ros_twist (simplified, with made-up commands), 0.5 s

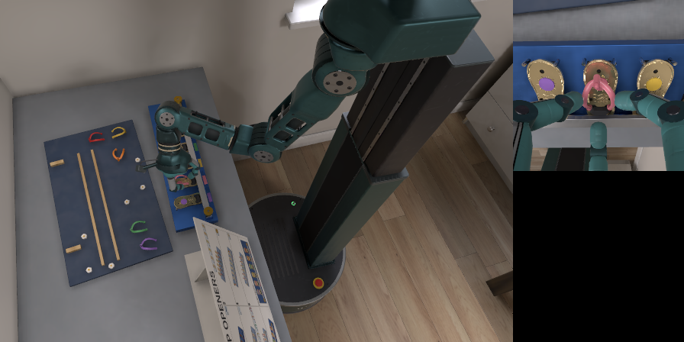R 412 -94 70, -18 -1 -98, -45 -89 9, 34, tips 0 -27 153, 24 14 152, -18 11 151. Base. Camera 419 488 1135, -19 -46 -87, -97 24 9

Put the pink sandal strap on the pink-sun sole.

twist: {linear: {x: -0.002, y: -0.004, z: -0.026}, angular: {x: 0.00, y: 0.02, z: -0.02}}
gripper: {position: 0.031}
thumb: {thumb_x: 0.000, thumb_y: -0.006, thumb_z: 0.002}
index: {index_x: 0.009, index_y: 0.004, index_z: 0.003}
middle: {middle_x: 0.000, middle_y: 0.000, middle_z: 0.000}
cmd_vel: {linear: {x: 0.000, y: 0.000}, angular: {z: 0.000}}
